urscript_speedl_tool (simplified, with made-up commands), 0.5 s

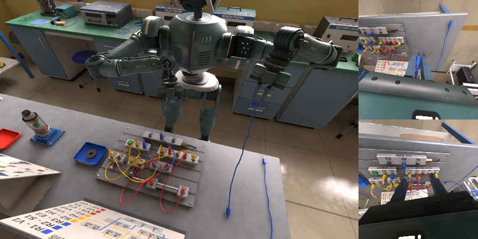R -28 534 527, 6 89 -45, 100 -3 7, 56. L 276 395 442, -23 93 -30, 85 4 -52, 13. Base. Camera 710, 1 74 67, 100 -1 0

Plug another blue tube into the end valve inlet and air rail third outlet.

right: speedl(in_tool([-0.050, 0.196, 0.035, -0.13, -0.16, -0.28]), a=5)
right: rq_move(124)
left: speedl(in_tool([-0.057, -0.009, -0.132, -0.02, -0.46, 0.12]), a=5)
left: rq_move(254)
set_base([0.000, 0.000, 0.000])
